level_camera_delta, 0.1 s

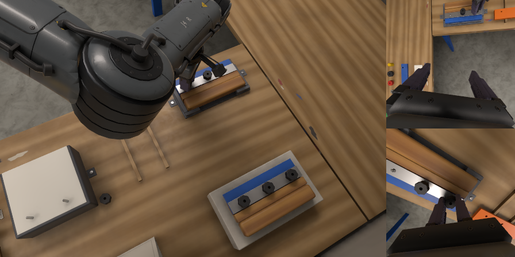R 17 641 398, 0 100 0, -39 0 -92, 25. L -23 445 711, 29 91 -29, -94 21 -27, 94. Base. Camera 1552, 5 93 37, 100 -5 0

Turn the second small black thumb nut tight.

R500500500500551499475 L500500500 B500500500
